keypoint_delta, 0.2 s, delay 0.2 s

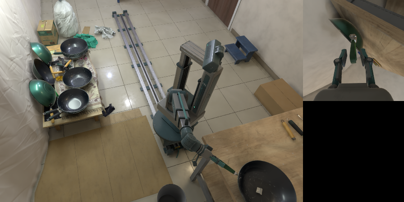R 470 1174 452, 84 32 -44, 7 74 67, 38. Base. Camera 1827, 4 79 61, 100 -5 0

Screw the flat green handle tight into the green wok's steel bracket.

R500500501505526527495474470 B500500500
